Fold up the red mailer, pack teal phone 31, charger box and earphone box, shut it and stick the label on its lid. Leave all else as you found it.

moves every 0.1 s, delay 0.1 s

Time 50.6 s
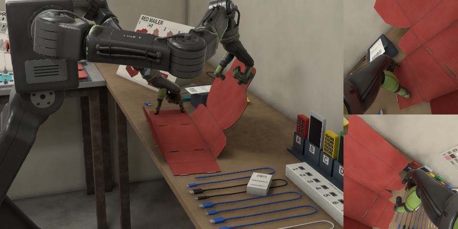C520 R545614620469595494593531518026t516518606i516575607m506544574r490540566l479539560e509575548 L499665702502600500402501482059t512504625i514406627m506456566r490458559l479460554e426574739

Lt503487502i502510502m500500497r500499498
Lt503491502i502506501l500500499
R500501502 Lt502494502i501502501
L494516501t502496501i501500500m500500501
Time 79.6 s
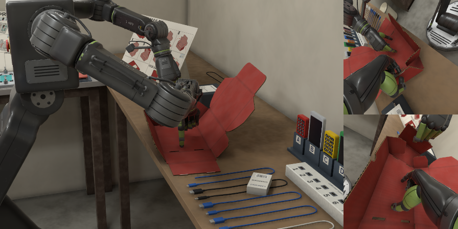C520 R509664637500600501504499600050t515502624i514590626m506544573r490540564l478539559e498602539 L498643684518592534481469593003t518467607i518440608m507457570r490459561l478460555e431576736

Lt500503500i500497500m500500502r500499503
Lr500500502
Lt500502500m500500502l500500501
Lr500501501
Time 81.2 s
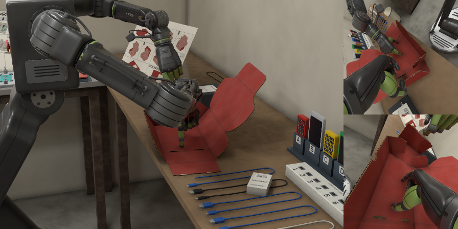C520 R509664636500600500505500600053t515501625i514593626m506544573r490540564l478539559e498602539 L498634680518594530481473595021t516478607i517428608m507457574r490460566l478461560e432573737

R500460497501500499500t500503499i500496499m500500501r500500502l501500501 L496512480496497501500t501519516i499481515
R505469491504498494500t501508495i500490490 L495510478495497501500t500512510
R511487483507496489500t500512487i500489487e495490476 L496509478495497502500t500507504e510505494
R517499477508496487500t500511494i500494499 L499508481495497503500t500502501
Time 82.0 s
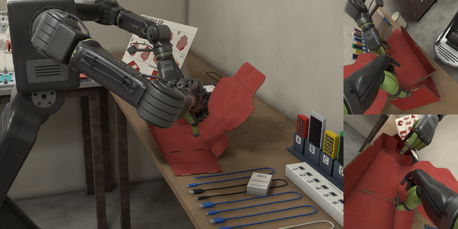C520 R521654623525595518494483598027t516518614i516576614m506544574r490540565l478539559e494595521 L498642665510598518474485595056t515502624i515405626m507457574r490460566l478461560e438579732

R520508470509496487500t500497500i500502500m500500501r500500501l501500500 L510516491494496502500
R518507476508497488500t500503498i500496495m500500499r500500499l500500499 L510517492495497502500
R515506482506497490500t499486499i498513498m500500502r500500502l500500502 L509517494496498502500t499498500
R514505486505497490500m500500501l500500501 L508516495496498501500t498497500
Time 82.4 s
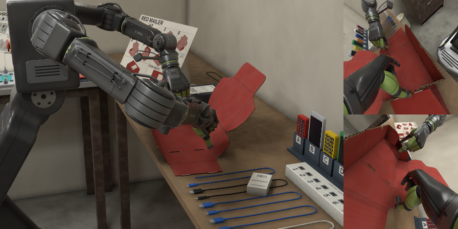C520 R529657612540586531485473595020t516522612i516571611m506544573r490540564l479539558e488592511 L502649661505599512470490595057t517503624i515405626m507457574r490460566l478461560e441583729

R513507489506497490500t500491499 L507518494495497501500
R514509492507496489500 L507520493495497501500t498497500
R514511498507496488500i500501500 L504519493495498502500
R513512504507497489500 L501517493496498501500t500500501
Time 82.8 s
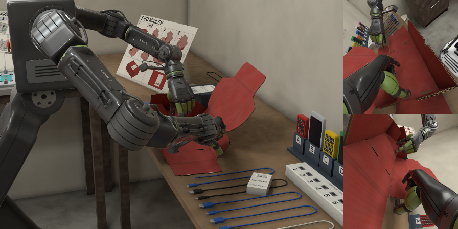C520 R536660608550577540476467591034t515513611i515580612m506544574r490540566l478539559e480603509 L506658658502600505466496594054t515500624i515405626m507457574r490460566l478461560e444589726

R509508504505498492500 L499515494497498501500
R503503502 L496513494497498501500t500501500
L496510495
L498509498
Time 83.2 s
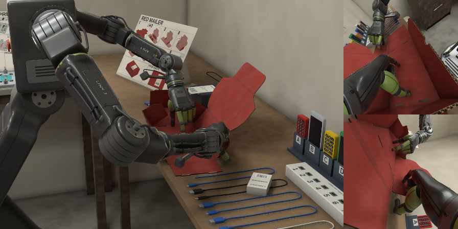C520 R540664609555570546471464589035t515513611i515581612m506544574r490540566l478539559e474614514 L505664655500600500464500593055t515501625i515405626m507457574r490460566l478461560e444594724

L499509500500500500500
L498513501
Lt500499500
Li499497499
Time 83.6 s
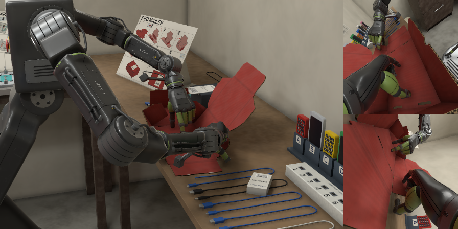C520 R539663609556569546471465589035t515513611i515581612m506544574r490540566l478539559e474614514 L506665654501600499463502593055t515503624i515408626m507457574r490460566l478461560e444595723

Lt500498501i499496499
Lt500497501
L497513502i499495499
hold
Lt500496500
R500499500 Li499494499
hold
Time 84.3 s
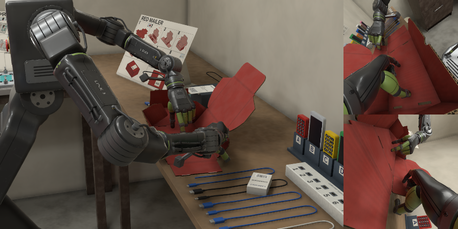C520 R539663609556569546471465589035t515513611i515581612m506544574r490540566l478539559e474614514 L506665654501600499464501593055t515502624i515407625m507457574r490460566l478461560e444595723

Li499494499
hold
Lt501496501i499494499
R501500502 Lt500495501
R502500506500498500500 Li498494499
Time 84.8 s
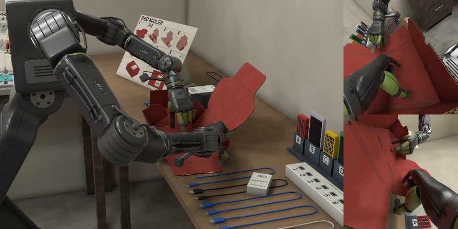C520 R539663609556569546471465589035t515513611i515581612m506544574r490540566l478539559e474614514 L506665654501600500464501593057t515503624i515404625m507457574r490460566l478461560e444595723

R501499511499497500500t500501499i500499499 Lt500494502i499498500
R497498516 Li500499500
R493496515501499500500t500501500i500499500 Lt500493501
R488490508502498501500t500508499i501492499m500500499r500500499l500500499 Lt500492501i501506502
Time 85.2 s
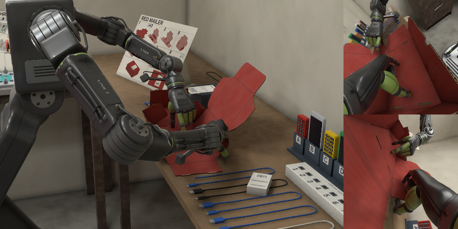C520 R539663614554570547468465588033t516513610i515580611m506544574r490540566l478539559e476614516 L506665654500600501463500593059t516503625i514401624m507457574r490460566l478461560e445595723

R485486501503497501500t501515497i502486496m500500497r500500497l501500497 Lt500483501i501518502m500500498r500500497l501499498
R484485501505497500500t502523494i504479492 Lt500472500i502530501m500500497
R483485506506496500500t500497498i500503498m500500502r500500502l500500501 Lt501463498i503538499m500500497r500500497l501500497
R482484511507494500500t500491498r500500502l500500502e495502498 Lt501466498i503533499m500500497r500500497l500500498
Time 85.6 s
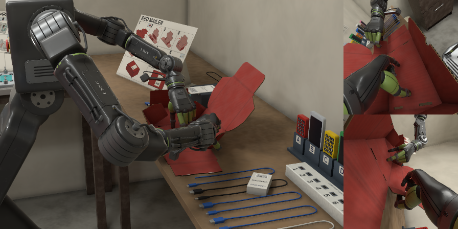C520 R534658615552568552466461585013t516526608i518565607m506544571r490540563l479539557e474614514 L506665654501600500463500593055t516501625i514405625m507457572r490460564l479460558e444595723

R482484516507494500500t500488499i498510502r500500502e496505502 L495515504t501480499i502518499m500500497l500500498
R482489519507494501500t501496498r500500501l500500501e495510507 Lt500497500i500499500m500500497r500500497l500500498
R484494522507494502500t500501500i500498500e497513512 Lt500505501i499489501m500500497r500500497l501499498
R488499523506495503500t500509498i501491497m500500498r500500499l500500499e500513516 Lt500509501i499486501m500500497l500499498
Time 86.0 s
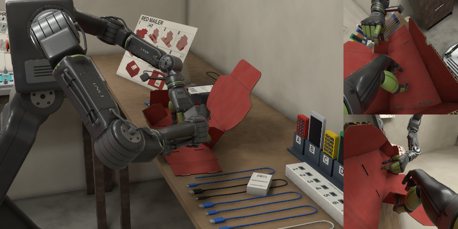C520 R525652623546561564458451577026t517518606i516573607m506544575r490540566l478539559e472617515 L506664654501600500463500593024t515482625i516429626m507457568r490460561l479460555e444595723

R492503525505495505500t500513497i502488496m500500497r500500497l501500497e502513520 Lt500511500i499484501m500500497r500499497l500499498
R496507527505495507500t500508499i501494498m500500497e504514526 Lt500513500i499482501m500499498r499499498
R501512527505496507500i500499501m500500497r500500497l501500497e505515530 Lt500514500i499482500m500499500r499499500
R507518526505496508500t501497501i499505504m500500503r500500503l500500503e506515535 Lt500515500i499481500m500500502r500499502l500500501
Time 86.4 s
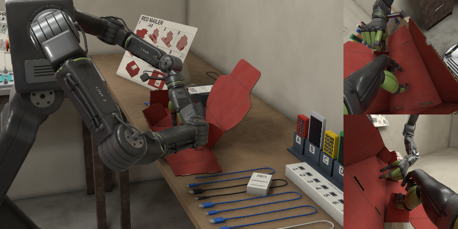C520 R521654634536559572457442569011t516528604i518564604m507544571r490540563l479539557e472622523 L506664654501600500463501593027t516483625i516427626m507456565r490459558l479459553e444595723

R509517520504497507500t501497501i499505503m500500502r500500502l500500502 Lm500500503r500500503l500501502
R506509511t501497502m500500503r500500502 Lt500514500i500493500m500500504r500500503l501501503
R500499501499500499500t500495502i499504500r500500501l500500501 Lt500517499i500495499m500501507r500501505l500501505
R493488493497501494500t500495502 Lt500519499i500495499m500500506r500500504
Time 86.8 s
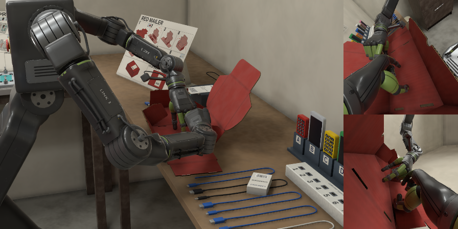C520 R524659640529558576459435565016t517525606i517569608m507544574r490540565l479539558e474627535 L507664653501600500463500593039t516487625i515410626m507456569r490459561l479460555e445595722

R488481487496501490500t499493501i499504500 Lt499522498i500494499r500500502l500501503
R486478482496501490500 Lt499524498i500498500r500500502
R486479479495502493500t499496499i500504500 Lt500525497i500500501
R487482475495503496500t500499499e497476464 Lt500504499i500504501
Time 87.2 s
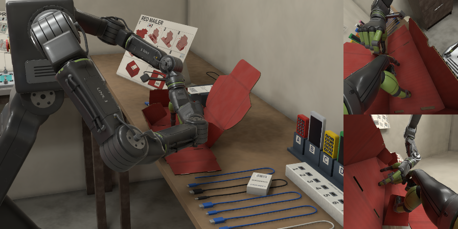C520 R519651634538558572453445569026t517518608i516573608m506544574r490540566l479539559e473623525 L506665654501600499463501593064t514507623i515401624m507456574r490459565l478461559e445595722

R489485473496503499500t499498500i499504500 Lt501497500
R492488478 Lt501495501i500507501
R493490484t499497503i499504503 Lt502494501i501508501
R494491487 Lt502492502i501509502
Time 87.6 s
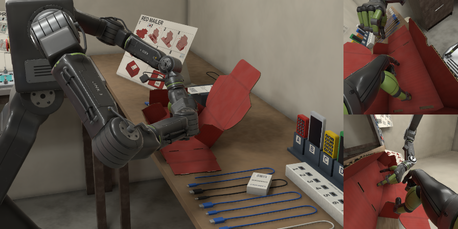C520 R515645623542561568455449573030t516516607i516578608m506544574r490540566l479539559e471614512 L506665654501600499463501593066t514509623i514401624m507456574r490459566l478461559e444595723

R493493487499500503500t499497503i499503503 Lt502490502i501510502
R490500488497500510500 Lt502489502i501511502
R488506488495501516500t500499501 Lt502488502i501512502
R487509488494501518500 Lt502486502i501513502
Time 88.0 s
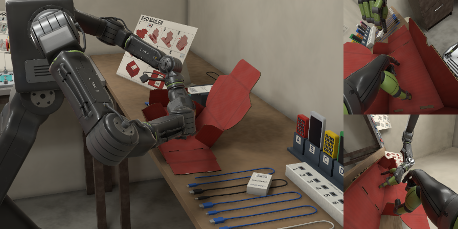C520 R511644618536566566460447575035t515512611i515581612m506544574r490540566l479539559e469610506 L506665654501600499463501593065t514508623i515400624m507456574r490459566l478461559e444595723

R487509487494501518500 Lt502485502i501514502
R487509486494501518500 Lt502484502i501515502
R488509485494501518500e504484492 Lt502484502i501516502
R488509484494501518500 Lt502483501i501517501
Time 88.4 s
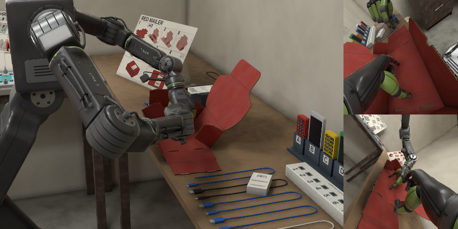C520 R506648612520578560474445580035t515512611i515581612m506544574r490540566l479539559e470604502 L506665654501600500463501593063t515507624i515401624m507456574r490459566l478461559e444595723

R489509483494501518500 Lt502482501i501518502
R489510484494501518500 Lt502482501
R489510485494501518500 Lt502483501i501516502
R488510488494501518500
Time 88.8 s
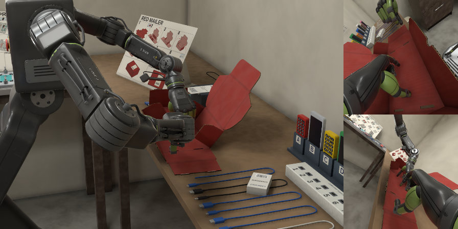C520 R499653604496585552492448585035t515512611i515581612m506544574r490540566l479539559e470599499 L506665654501600500463501593057t515502624i515404625m507456574r490459566l478461559e444595723

R488510492494501518500 Lt501484500i501516501
R487511499494501518500 Li501516501
R488510506495500515500t500501499i500499499 Lt501485501
R491505515497500508500
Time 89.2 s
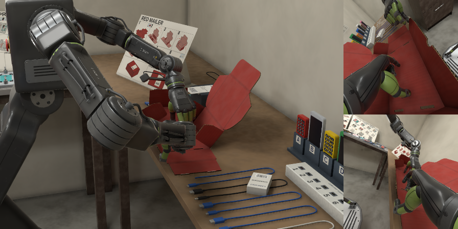C520 R493658601474585545506455589035t515512611i515581612m506544574r490540566l479539559e471598500 L506665654501600500463501593054t515500624i515406625m507456574r490459566l478461559e444595723

R499499519t500502500i500498500
R510494514499500500500t500509499i501492499m500500498r500501499l500500499
R518491510t501504496i501496496m499500500r500501500l501500500e513498509
R520490511501500500500t500498500m500500501e513499510
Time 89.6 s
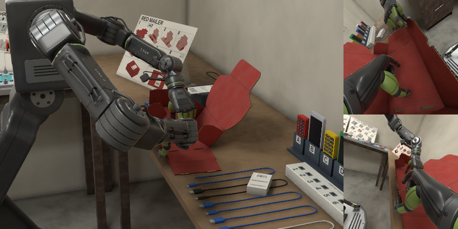C520 R494658606470585543508458590028t516517610i516576611m506544573r490540565l479539559e475601504 L506665654501600500463501593053t515500624i515407625m507456574r490459566l478461559e444595723

R519489517503501500500t500497500i500500498m500500501r500500501l500500501 Li502513502
R518488524504501500500t500505498i501496499m500500499r500500499l500500499 Li502512502
R515489530505502500500t501514495i502490497m500500497r500500497l500500498
R509493532507503500500t502521493i503484494m500500497l501500497 Lt500488501
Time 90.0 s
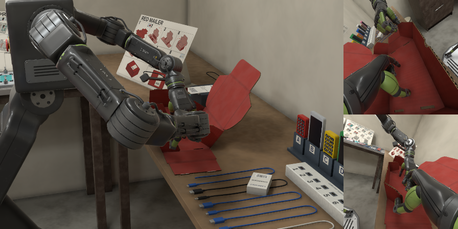C520 R502653615470583547509453588026t516517608i517573607m506544574r490541565l479539559e480602509 L506664654501600499463501593053t516500624i515407626m507456574r490459566l478461559e444595723

R501499531509503501500t501518494i502487494m500500497r500500497 Li501511501
R493504530509503501500t501512496i501491497m500500497r500500497l501500497
R486508529508503500500t499487504i498510506m500500503r500500502l500500502 Li501510501
R478513526508503500500t500487504i498510506m500500502r500499503l500500502e487524512 Lt500489502
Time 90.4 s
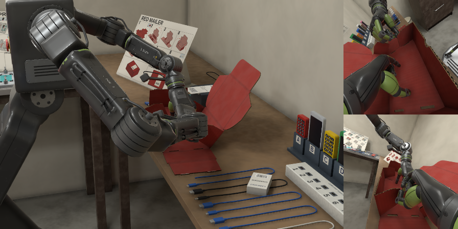C520 R502653628471576558513443581000t518537602i519558601m506544569r491540562l479539556e481610517 L506664654501600499463501593053t516500624i515407626m507456574r490459566l478461559e444595723

R477514519507503500500t499486504m500500502 Lt499489502
R486508510t500493502m500500502r499500502l500500502 Li501509500
R499499502501500500500t500493502i500503501 Lt499490501
R511490496498498500500
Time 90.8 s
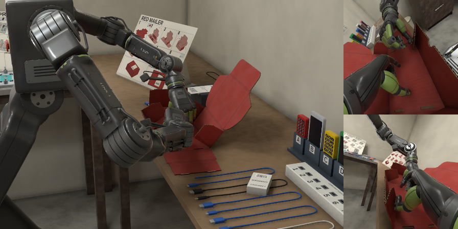C520 R495657635473571565515437576020t517521607i517568607m506543573r490540565l479539559e476619521 L506664654501600500463500593052t515499625i515408626m507456574r490459566l478461559e444595723

R519484492496496500500t500494500i499505500 Lt499491500i501508501
R522481489495495499500t500497500i499503500
R523483485494496500500t499500499i499504500 Lt499492500i501507501
R525486481494497500500t500502499
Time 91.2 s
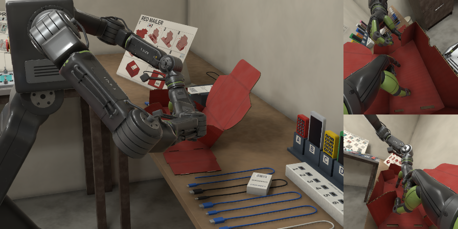C520 R502650631470575559511441580028t517515607i516573608m506543574r490540566l479539560e481613520 L506664654501600500463500593053t515499625i515407625m507456574r490459566l478461559e444595723

R524488480495498499500t499500500i499504500e510481494 Lt499493500i501507501
R518490484 Li501506501
R513491488499500500500t499497503i499505503
R511492490 Lt499494501
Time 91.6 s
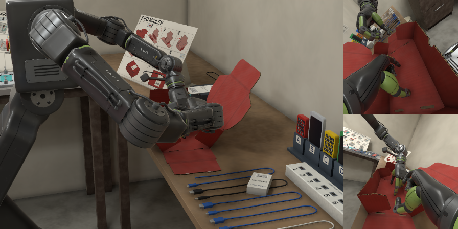C520 R511646623469578554508446584030t516515607i516577608m506543574r490540566l479539560e485605518 L506664654501600500463501593053t515500624i515407626m507456574r490459566l478461559e444595723

R510493492 Li501505501
R505497496
R501499499
Li500504501
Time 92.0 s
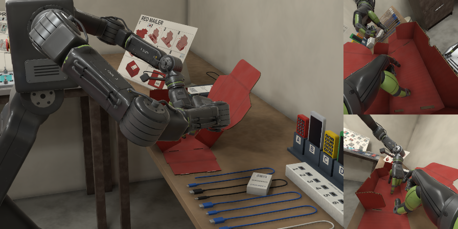C520 R515644620469578554509446584034t515513610i515581611m506543574r490540566l479539560e486604517 L506664654501600500463501593053t515500625i515407626m507456574r490459566l478461559e444595723

Lt498495501
Li500503501
Li501503500
R499500502 Lt499496500i501502500
hold
Lt499497500i501501500
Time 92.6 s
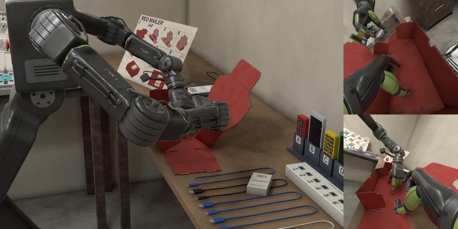C520 R514644620469578554509446584034t515513610i515581611m506543574r490540566l479539560e486604517 L506664654501600500463500593053t515500625i515407626m507456574r490459566l478461559e444595723

hold
Li501501500
R500499500499500500500t500499502i500503504
R502496499494498499500t501494510i500512514 L495507503t499498500i501500500
R505491497487495498500t498486514i500514514 L495497503t499500500i501498501
R506488496484493497500t498488511 L496482502t499502500i501498501
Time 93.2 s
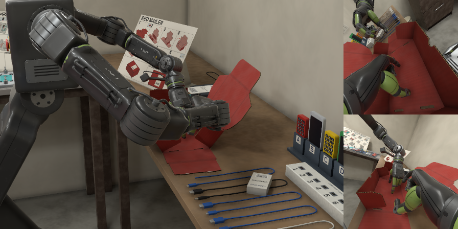C520 R514644620469579552508447585036t515513611i515583614m506543574r490540566l479539560e487602517 L506664654501600500463500593053t515499625i515407625m507456574r490459566l478461559e444595723

R505487495483492497500t501492505 L498466501t500504500
R503487494482492498500t501497501e520474512 L496466501495499497500t501507500i500496500
R504487494482493497500e519475514 L492478501489497495500i499496499
R505488495483493497500e518478517 L490486502485496493500
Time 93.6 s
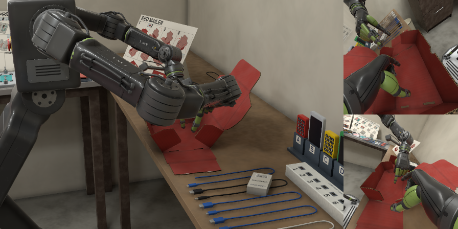C520 R517640617468590529497468595056t515499625i515596626m506543574r490540566l479539560e495592520 L506656655501600499463501593056t514501625i516404626m507456574r490459566l478461559e442590726

R505489496483493497500 L490487502485497493500
R505489496483492498500 L491487502485497493500
R505489495483492498500 L491487502485496493500
R505489495483493497500 L491488502485496493500
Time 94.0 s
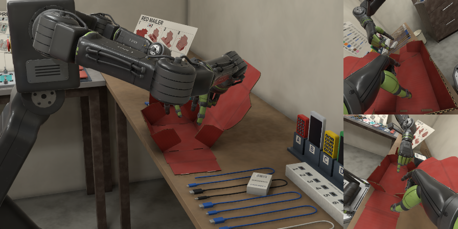C520 R520635613470595498485497599057t515498625i515596626m506543574r490540566l479539560e501583527 L502648655512596477460526588061t515506625i515404627m507456574r490459566l478461559e430594732

R504489495483493497500 L491488501485497493500
R504489495483492497500 L491488501485496493500
R504491495483492497500 L490488501485496493500
R502493497488495498500 L491488501485496492500
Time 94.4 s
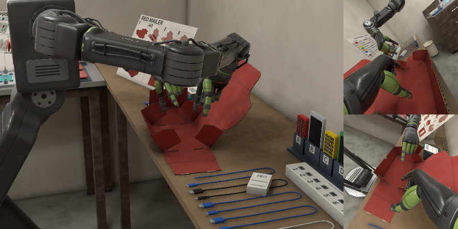C520 R522631610474593475476519595057t515498625i515596626m506543574r490540566l479539560e506576537 L499644655523589459459546579061t515506625i515404627m507456574r490459566l478461559e418599734

L491489500486497493500
R499499499 L494492500490498495500
hold
hold
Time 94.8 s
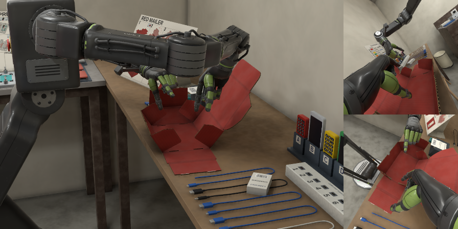C520 R523629609478589460471533590057t515498625i515596626m506543574r490540566l479539560e508573541 L496638655534575443461566564061t515506625i515404627m507456574r490459566l478461559e407606732

hold
hold
R499499499
L498499499
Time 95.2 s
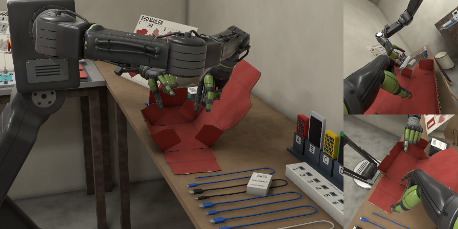C520 R524629609478589461471533590057t515498625i515596626m506543574r490540566l479539560e508574541 L496638655535574443462567563061t515506625i515404627m507456574r490459566l478461559e407606732

R498499497 L497499499
L497499499
R499499499
hold
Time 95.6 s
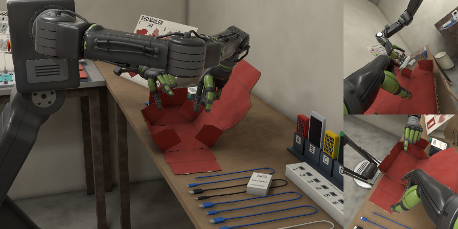C520 R523629608478589461471533590057t515498625i515596626m506543574r490540566l479539560e508574541 L496638655535574443462567564061t515506625i515404627m507456574r490459566l478461559e406606732

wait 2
Lt500501500i502494499m499500509
Lt500503499i505492498m498492529
Lt500505499i507491498m499465546
Lt500505498i507493498m500441539
